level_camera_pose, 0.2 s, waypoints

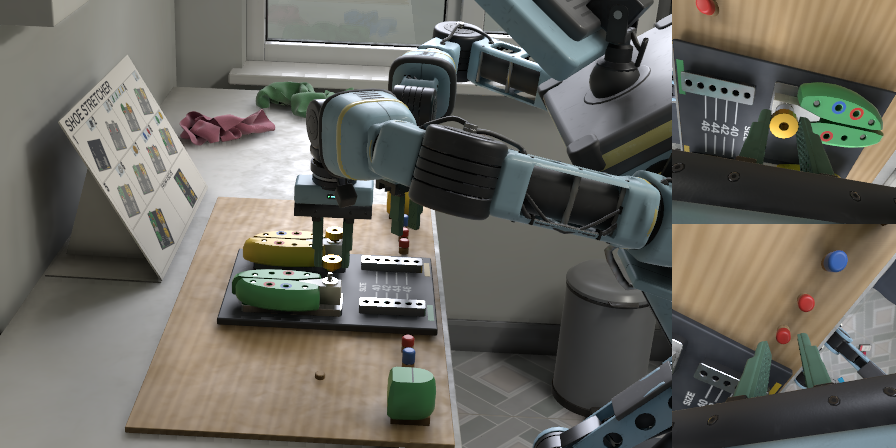R 142 695 1630, 0 100 0, 74 0 68, 30. L 16 648 1387, 0 100 0, -100 0 5, 29. Base. Camera 757, 1 39 92, 100 -3 0
R536674658500600500574500568030 L504662597500600500400500505029 B500500500

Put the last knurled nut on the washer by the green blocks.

R536674658500600500575500566030 L504664597500600500400500501000 B501500500
